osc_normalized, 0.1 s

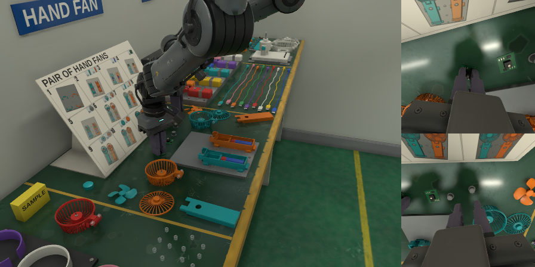R 321 -122 72, -1 0 -100, 15 -99 0, 23. L 318 40 17, 0 0 -100, -43 -90 0, 11. Base. Camera -68 736 524, 29 -81 -50, -94 -33 -2

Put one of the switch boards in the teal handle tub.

[0.000, 0.000, 0.000, 0.000, 0.000, 0.000, 0.51, -0.002, 0.000, 0.049, 0.000, 0.000, 0.000, 0.87, 0.000, 0.000, 0.000]
